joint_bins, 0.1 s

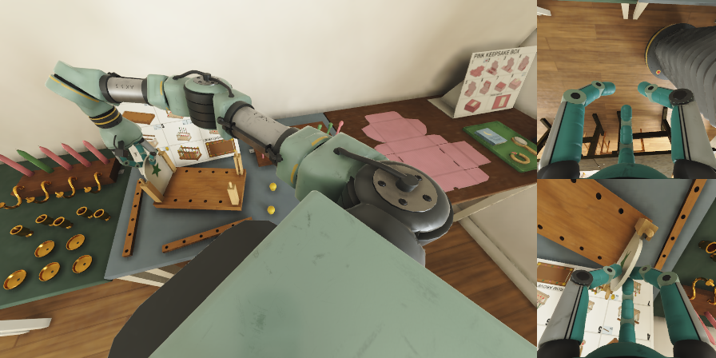R joints 87 5 -80 51 -140 122 141, 619 -51 174, -4 -3 -100, 74 67 -5, 11, tips 0 -16 147, 9 7 144, -9 8 145. L joints 120 74 -92 123 -120 137 -89, 340 370 325, 0 0 -100, 0 -100 0, 38, tips 0 27 147, 23 -14 147, -23 -13 147. Torso joints 362. Base. Head -46 54. Camera 77 -50 606, 40 -42 -81, -72 -70 0

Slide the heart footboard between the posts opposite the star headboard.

132 128 127 128 130 132 124 39 128 128 128 129 128 128 127 128 128 128 128 128 128 128 128 128 68 128 128 128 128 128 128 128 128 128 128 128 128 128 128 128
